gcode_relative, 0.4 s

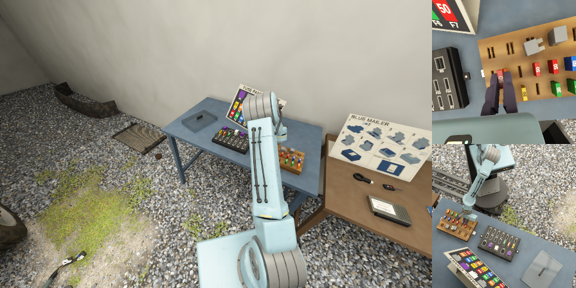R 587 -313 106, 43 -38 -82, -67 -75 0, 7. Base. Head -12 43. Camera 21 168 713, 72 -15 -68, -20 -98 0

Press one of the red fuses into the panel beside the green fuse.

G91 G1 X62.0 Y69.3 Z0.2 A0.0 B0.0 C0.0 S0.0
